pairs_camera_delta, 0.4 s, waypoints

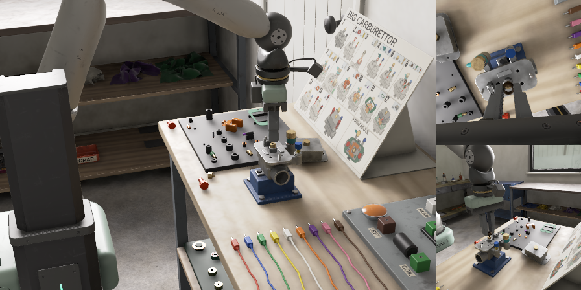R 117 -24 1538, 4 90 44, 1 44 -90, 15. Camera 1649, -3 -90 -44

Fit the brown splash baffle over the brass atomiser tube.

position x=+0 y=+2 z=+1 rotation rx=+0.0 ry=+0.4 rz=+0.1 grip=-3
